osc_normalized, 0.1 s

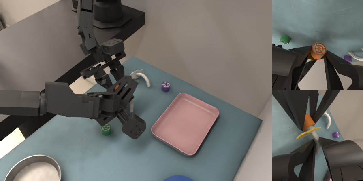R 438 95 865, -8 77 -63, 32 62 72, 10. L 394 104 865, 67 -15 -73, 16 99 -5, 27. Camera 716 -283 1391, -38 57 -73, 83 56 1

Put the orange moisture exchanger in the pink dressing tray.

[-0.013, 0.005, -0.001, -0.002, 0.002, 0.008, 0.84, -0.016, 0.003, -0.002, 0.097, -0.011, 0.017, 0.33]
